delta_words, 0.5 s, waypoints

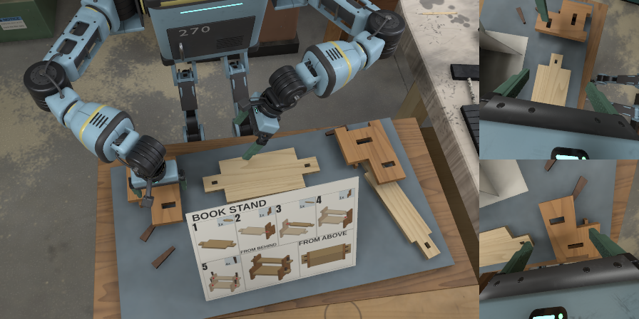R -215 1069 482, 0 100 5, -98 1 -18, 110. L 5 997 600, -51 84 -18, -19 10 98, 110. Base. Camera 1227, 0 88 47, 100 0 0

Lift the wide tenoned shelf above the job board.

R right 0 L right 8 down 10 away 20 tipaway 6 ccw 1 tipright 2 B500500500
